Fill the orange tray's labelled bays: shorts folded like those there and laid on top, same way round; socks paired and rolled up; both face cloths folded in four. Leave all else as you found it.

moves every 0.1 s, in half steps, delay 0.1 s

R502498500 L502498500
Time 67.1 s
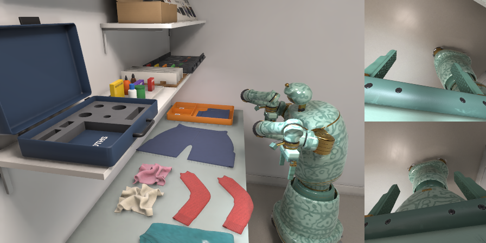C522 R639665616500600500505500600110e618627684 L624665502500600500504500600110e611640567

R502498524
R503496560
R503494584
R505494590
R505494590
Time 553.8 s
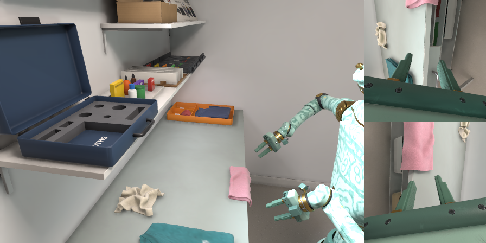C522 R608676562422558478444419485039e708612604 L592683454427560533553580473051e648662366

R521490494498532509500 L499510496510480520500
R522492496500530508500 L501508496510482518500
R512494498499518504500 L500504498
L500500500501496504500
R500500500500500500500
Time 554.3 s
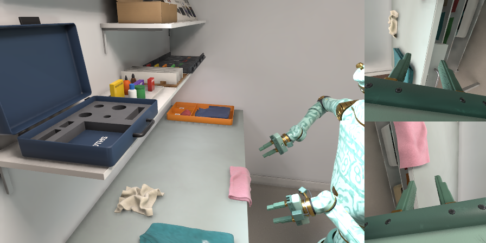C522 R613674561415553496447415498039e712615602 L592684454416547527545588486056e656666369

hold
hold
R500500500 B500499500
B500493500
L500500500 B500483500
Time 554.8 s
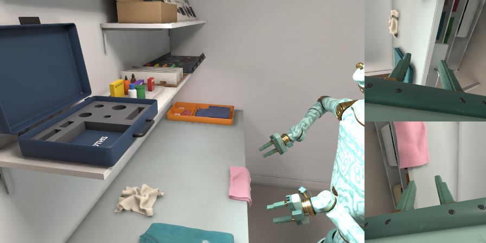C522 R613674561415553496447415498039e712615603 L592684454416547526545588486056e657667370

B499472499
B499463499
B499458499
B499455499
B499453500
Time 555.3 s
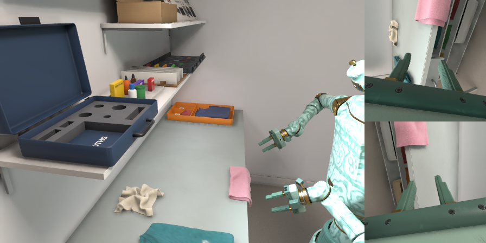C522 R618674581415553496447415498039e718615623 L596684474416547527545588486056e661666390

B499456500
B499461499
B500470499
B500480500
B500490500
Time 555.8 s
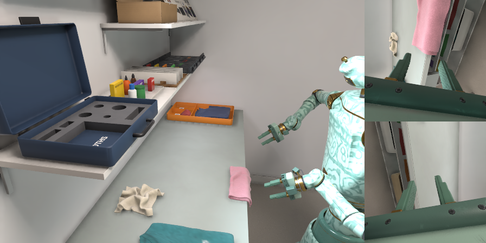C522 R622675599415553496447415498039e722615639 L600684492416547526544588485056e665666406

hold
hold
hold
hold
L492514502502496508504
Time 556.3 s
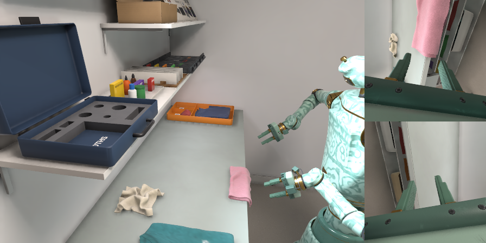C522 R622674600415553496447415498039e722615641 L601684493416547527545588486056e665666408

L484530501503494514509
L482538502505492515500
L482538502506492517504
L482538502504492518500
L480534504504494518504
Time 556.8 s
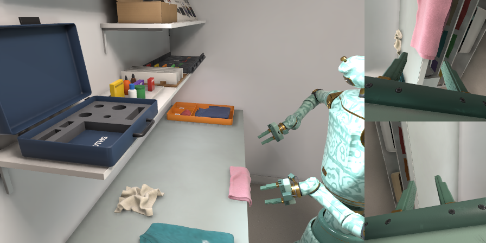C522 R622674600415553496447415498039e722615641 L596693494409534523533594491069e667668411

L475526505503496516500
L465516507503498516500
L460508506502498512500
L458504506501500506500
L457504509500500502500e468498513
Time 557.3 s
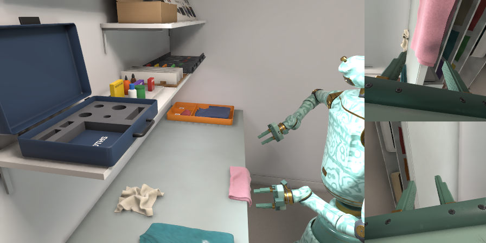C522 R622674600415553496447415498039e722615641 L588698496405522521521598495073e666671417

L457502509
L457502509
L460502506
L475502505
hold
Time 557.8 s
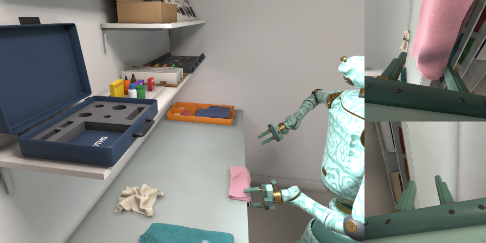C522 R622674600415553496447415498039e722615641 L576699498404521521520598495073e658671422

hold
hold
L500500498502500500500
L498500498502500500493
L502496500
L508494498500500500492
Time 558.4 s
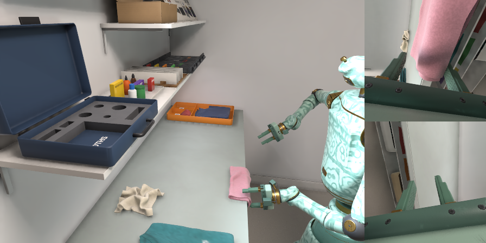C522 R622674600415553496447415498039e722615641 L576699498405521521521598496066e657671422

L514494497
L514492497500500502485
L512494498
L512484498500500502483
L516484497
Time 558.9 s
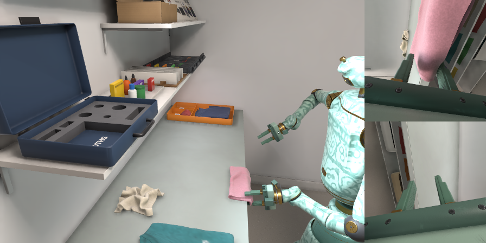C522 R621675600416553496447415498039e722615641 L578700498405523521522597495035e659671421

L516472497501500506490
L518470496501500506490
L518468496501500506490
L518466496502500508490
L520466496502500508490
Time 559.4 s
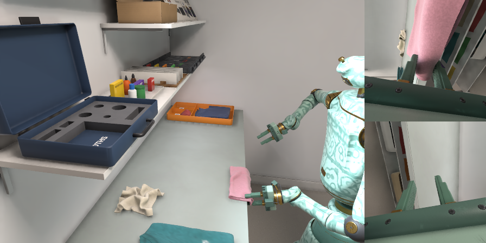C522 R621675600416554496446416498039e722615641 L578701498405524521524597495031e659671420

hold
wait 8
L516472497502498508514
L510478498502498508537
L506488499
L496512499
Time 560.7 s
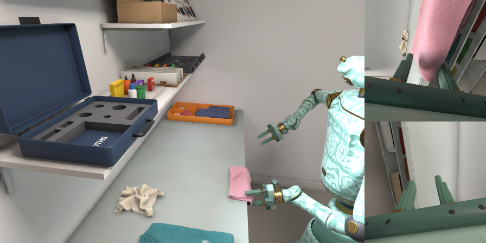C522 R622674600415553496447415498039e722615641 L579698497405522521522598496063e660671420

L488510500500500502500
hold
hold
hold
hold
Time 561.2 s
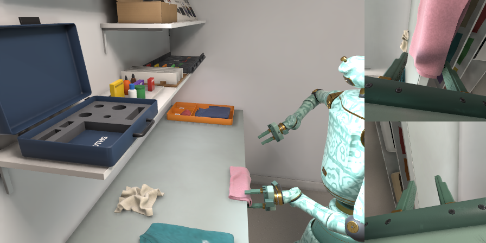C522 R622675600415553496447415498039e722616641 L578700497404521521520598496068e659671421

hold
L500498502
hold
L498500500
hold
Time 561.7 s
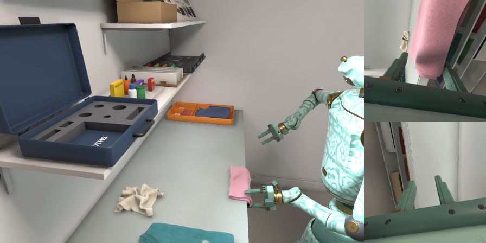C522 R622675600415553496447415498039e722615641 L578700498405521521520598496068e659671422

L500498500
hold
L500496500
L498492500498500500500
L500488500
L506490499
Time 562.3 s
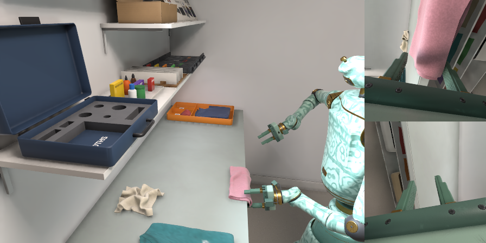C522 R622675600415553496447415498039e722615641 L578699498404521521520598495068e659671421

L510492498
L512494498
L510494498500500500494e499496494
L508492498
L508490498500500500488
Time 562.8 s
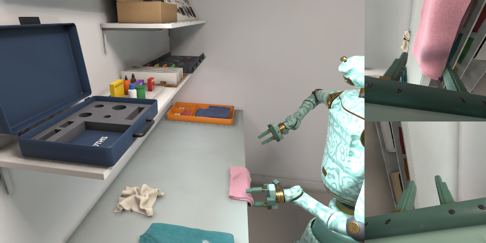C522 R622674600415553496447415498039e722615641 L580697497404521521520598495062e660670420

L508492498
L506492499500500500486
L506494499
L506496499500500502487
L504496499
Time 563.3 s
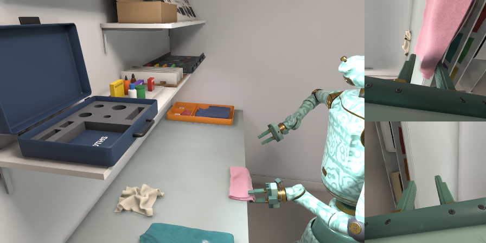C522 R622675600415553496447415498039e722616641 L582696497405521521520598495025e661670419

hold
L502498500
L502500500500500500491
hold
hold
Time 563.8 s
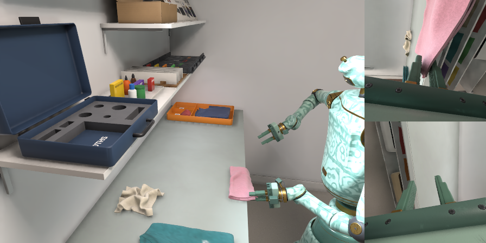C522 R622675600415553496447415498039e722615641 L582696497404520521520598495016e661670419

hold
hold
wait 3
L504502499502500498494
L505506497502500498492
L504506497500500500495
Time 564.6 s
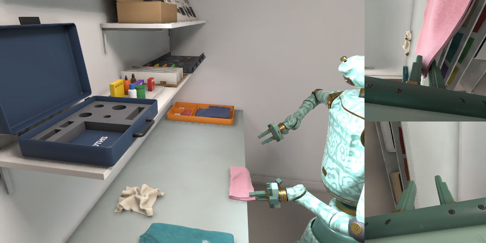C522 R622674600415553496447415498039e722615641 L583696497405521521521598496007e661670419

L504504499
hold
hold
hold
L500498500500500500490
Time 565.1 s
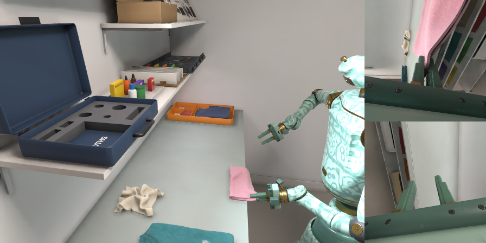C522 R622674600415553496447415498039e722615641 L583697497405521521521598496006e662671419

hold
hold
hold
L500496500489502504500
L500494500477504509500
L500494500472506512500
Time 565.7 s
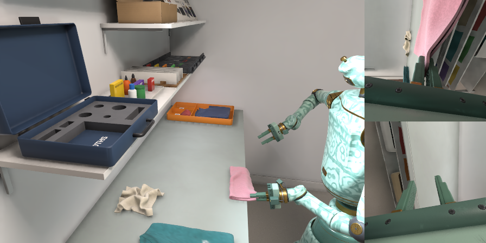C522 R622674600415553496447415498039e722615641 L583696497404520521517598488005e661670419

L498492500472506512500
L498492500472504512500
L500492500472504512500
L500490502472506512500
L501490504471506510500
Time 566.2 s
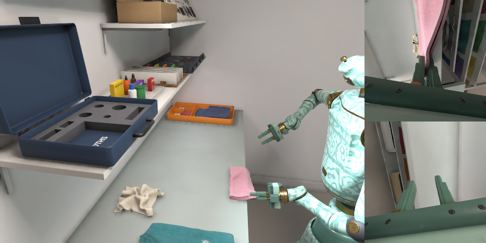C522 R622674600415553496447415498039e722615641 L583695497403515521507593465005e659670419

L501490504471504510500
L501490504471502510500e484496501
L501492504471504510500
L499490504471504510500
L499490506471504510500
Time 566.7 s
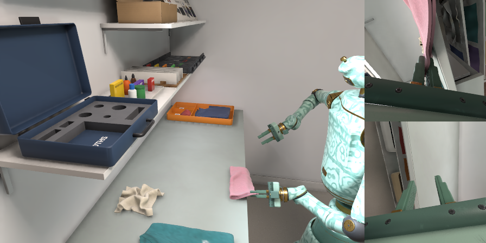C522 R622674600415553496447415498039e722615641 L583692498403510521496579439005e655668419

L501490506471504510500
L501490506471504510500
L501490506471502510500
L502490508471502510500
L502490510471502510500
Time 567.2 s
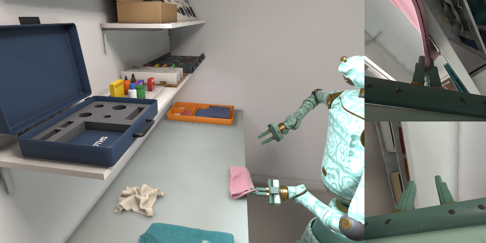C522 R622674600415553496447415498039e722615641 L583690500402507521488562423005e653668420

L500488510471502510500
L502490512471502508500
L502490512471502508500
L502488512471502508500
L502490512471502508500
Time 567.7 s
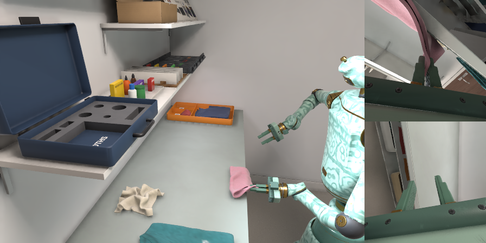C522 R622674600415553496447415498039e722615641 L584687503402504521482535408005e650668422

L502490512471502510500e484494509
L502490512471502510500
L502490510469500508500
L502490510471500508500
L502490510473502508500
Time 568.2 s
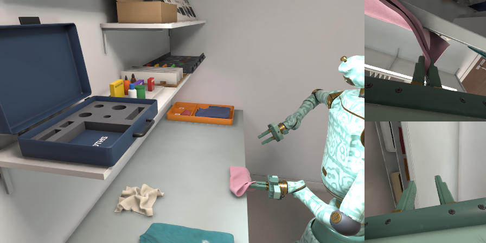C522 R622674600415553496447415498039e722616641 L584684506402501521480508402005e647667425

L502494508483502506500
hold
hold
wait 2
L500490508494500501500
L500484518491500504500
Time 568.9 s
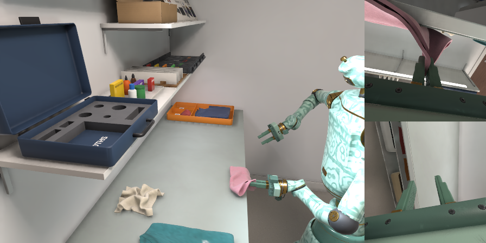C522 R622674600415553496447415498039e722615641 L584683508402500521479499402005e646666426

L501482524491500504500
L501482524489500504500
L499480525489500504500
L499482523489500504500
L501482522491500504500
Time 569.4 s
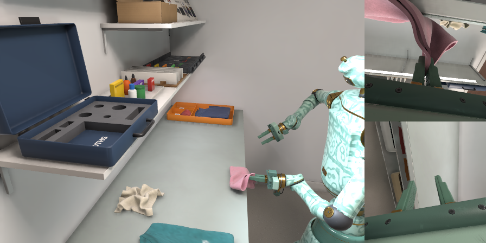C522 R622674600415553496447415498039e722615641 L584678514402498521479488403005e644667431

L501482522489500504500
L501484524487500505500
L501486526485500507500
L501490526483500508500
L502492528483500506500
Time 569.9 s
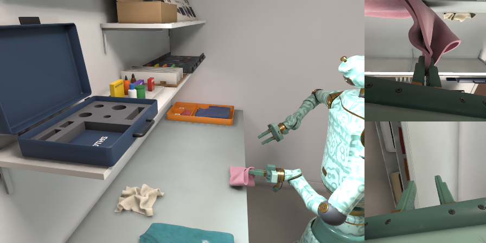C522 R622674600415553496447415498039e722615641 L584674521402495521481475405005e642667438

L504492528483500506500
L504492528481500506500e487494527
L502492528481500506500e485494528
L501492526483500506500
L501496516
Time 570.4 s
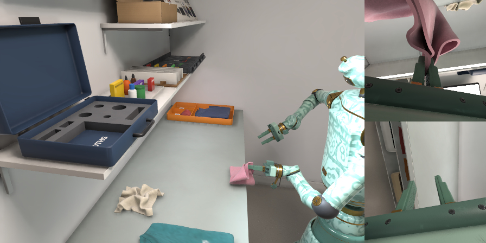C522 R622675600415553496447415498039e722615641 L585672529403493521483459410005e639666445

L501498506496500501500
hold
hold
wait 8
L504504509488500502500
L506508519475498505500
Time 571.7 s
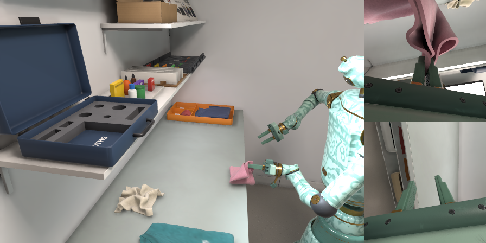C522 R622674600415553496447415498039e722615641 L585672530403493521484457411005e639666446

L507508525471498506500
L509508525471498506500
L509510525471498506500
L507510525471498506500
L509510525471500506500
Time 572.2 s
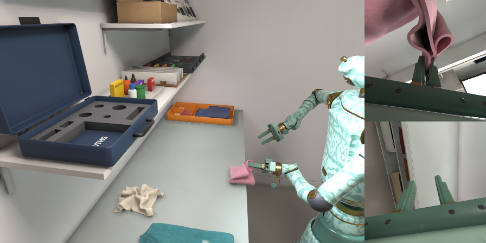C522 R622674600415553496447415498039e722615641 L587675537402493521490432427005e639666454

L509512523470500504500
L508516521470498504500
L508516521471498506500
L508516521471498506500
L508516521471500506500
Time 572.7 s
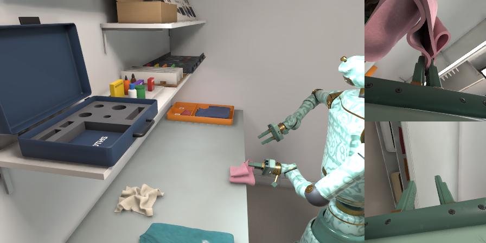C522 R622674600415553496447415498039e722615641 L589679542403493521495416446005e640665460

L508514521470500504500
L508514519472498504500
L504508511482498504500
hold
L500498500
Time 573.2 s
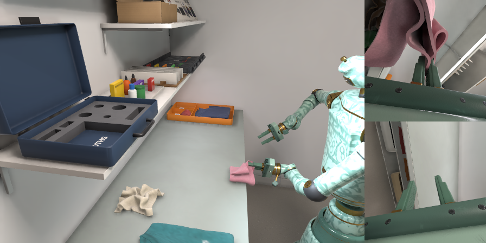C522 R622675600415553496447415498039e722615641 L591682547403493521499406465005e641665466

hold
hold
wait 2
R491490484501496496500 L502504502494500499500
R481482467502494491500 L505510505490500500500
R477478460502492489500 L506510507488500500500
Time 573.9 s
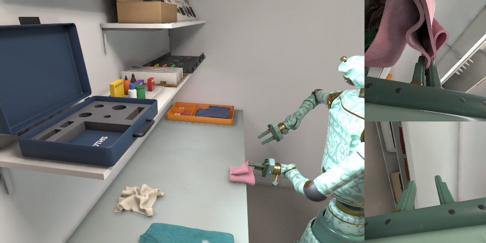C522 R621673598417555495445416497039e721619640 L591683547403493521499405467005e641665466

R479478459502490487500 L505510505488500500500
R480478461502490487500 L503510505488500500500
R479478459502492487497 L503512505488500500500
R477478460502492489500 L506510507488500500500
R477478460502492489500 L506510507487500498500
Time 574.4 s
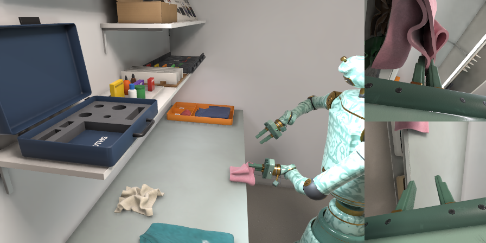C522 R615668588423563490437423492036e714627639 L592686549402495522500403477005e642664468

R477484460502494487500 L505510505487500498500
R475488460502494487500 L503512504488500500500
R475490458502496489500 L505512503488500500500
R475492458502498489497 L505512505487500498500
R475490458502496489500 L505512503487500498500e498494511
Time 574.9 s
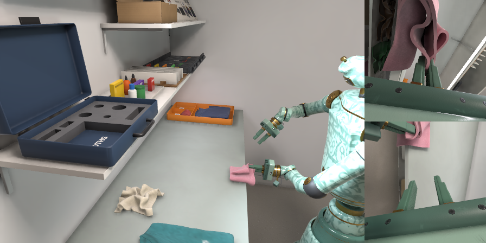C522 R608664576432572487429431486036e694640632 L593689550402497522500401489005e643664471

R475490460502496489500 L505512503487500498500e498496511
R475490460502496489500 L505514503487500498500
R476492462502498489500 L507514503487500498500
R485494477
R496496491
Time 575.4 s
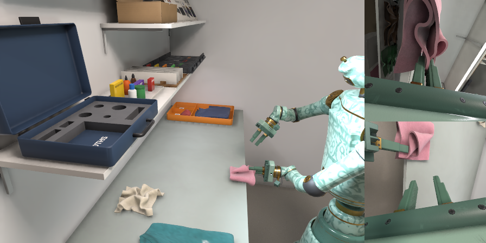C522 R601662567439578486423438483033e680642626 L594693551402500522500400499005e644664473

R502498500500500500500
hold
L500500500
hold
hold
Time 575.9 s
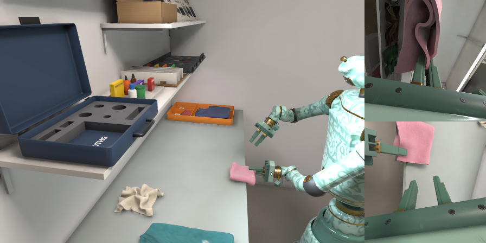C522 R601662566440579486423439483033e678643625 L594693551402501522499400500005e644664473

hold
L502498500498500502510
L502498498498500502512
L507500496
L516500497
L520500496
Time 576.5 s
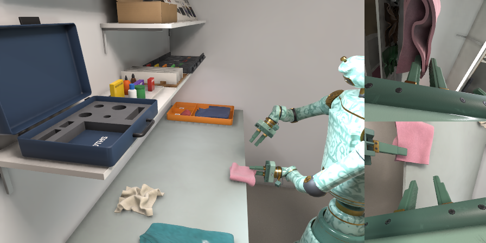C522 R601662566440579486423438483033e679643625 L596693551402500522500400500017e644664473

L520500496
L520500496
L520500496500500500503
L520500496
L517500494
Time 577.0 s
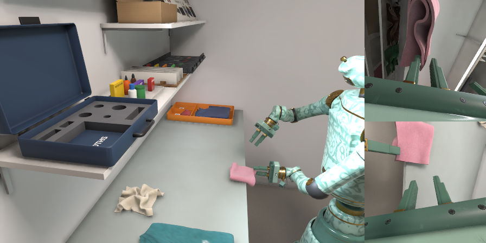C522 R601662566440579486423438483033e679643625 L601693550402500522500400500020e647666471

L520502496
L518502496
L512500498
hold
hold
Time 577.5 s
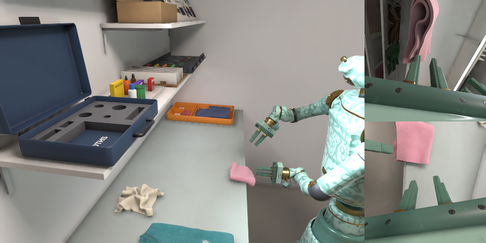C522 R601662566440579486423438483033e679643625 L605694549402500522500400500020e648667470

hold
hold
hold
hold
hold
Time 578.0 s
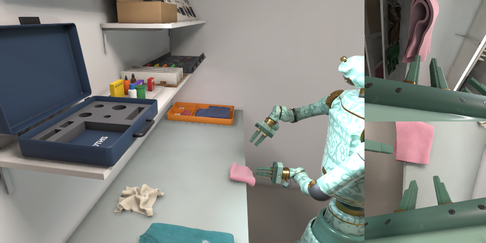C522 R601662566440579486423438483033e679643625 L605694549402500522500400500020e648667470

R507504503501500504503 L502494487513498495500
R514508507499502506505 L501492477527496490503
R518510511498504509500 L502492471531496490500
R516508509498504509503 L502492471531496490500
R516510509500502508500 L503490473531496490500
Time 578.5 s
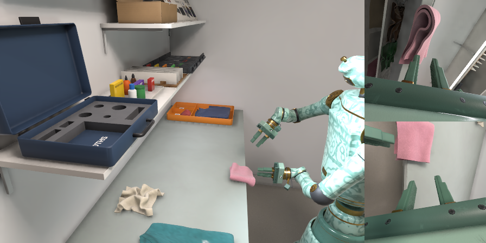C522 R604664568435575487426434485041e685644627 L605692543402504520492402480023e649669464

R516510509500502508503 L503490473532496487500
R517510511498504509500 L503490473532496487500
R516508509498504509500 L503492473531496490503
R513510505500504508500 L503492473531496490500
R512510500500504508504 L502490471531496490500e499502467
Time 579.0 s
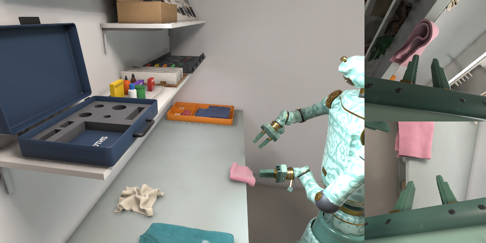C522 R608667570429570488431428488044e694644629 L605690536402510519482414452026e650672455

R509512494500504508500 L503492473531498490500
R509510492500506508500 L503492473533496489503
R508510490500506508500 L503492473532496487500
R508510490498506509504 L503490473531496490500
R506512491498506509500 L501492473531496490500
